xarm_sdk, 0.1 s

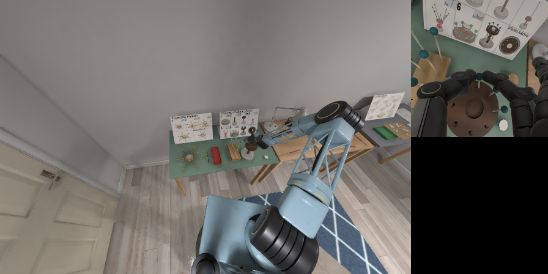R 831 -45 1006, 67 14 -73, 47 -85 26, 8, tips 0 -17 175, 30 95 176, 0 14 177, -30 95 176. Base. Camera 13 217 2012, 60 11 -79, 18 -98 0
arm.set_servo_cartesian([831.3, -44.8, 1006.1, 160.4, -39.2, 41.5])
arm.set_gripper_position(42)
arm.move_thumb(0.0, -16.8, 175.2)
arm.move_index(30.3, 95.4, 175.9)
arm.move_middle(0.0, 14.1, 177.2)
arm.move_ring(-30.3, 95.3, 175.9)
base.move(0.0, 0.0, 0.0)

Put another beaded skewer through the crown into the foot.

arm.set_servo_cartesian([829.5, -46.6, 1000.3, 160.4, -39.2, 41.5])
arm.set_gripper_position(0)
arm.move_thumb(0.0, -4.3, 170.4)
arm.move_index(30.3, 96.0, 175.6)
arm.move_middle(0.0, -4.6, 168.9)
arm.move_ring(-30.3, 96.0, 175.7)
